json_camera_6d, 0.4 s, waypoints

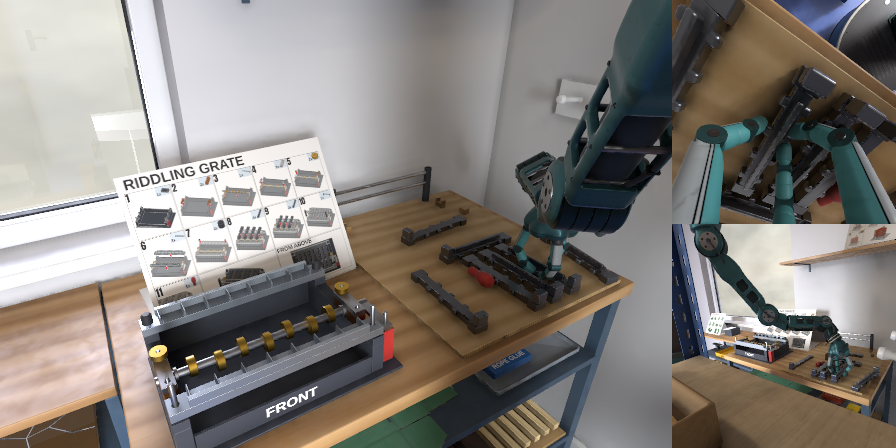R 429 97 960, 1 88 47, -86 25 -44, 25, tips 0 -31 153, 13 7 149, -14 8 149. Base. Camera 562, -1 -89 -46
{"arm": {"position": [0.429, 0.097, 0.960], "rotation": [0.503, 0.398, -0.767, -0.864, 0.247, -0.439], "gripper": 0.025, "thumb": [0.000, -0.031, 0.153], "index": [0.013, 0.007, 0.149], "middle": [-0.014, 0.008, 0.149]}, "base": [0.000, 0.000, 0.000]}

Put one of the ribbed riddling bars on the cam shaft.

{"arm": {"position": [0.429, 0.088, 0.955], "rotation": [0.503, 0.399, -0.767, -0.864, 0.244, -0.440], "gripper": 0.009, "thumb": [0.000, -0.005, 0.142], "index": [0.003, 0.000, 0.142], "middle": [-0.003, 0.000, 0.142]}, "base": [0.000, 0.000, 0.000]}
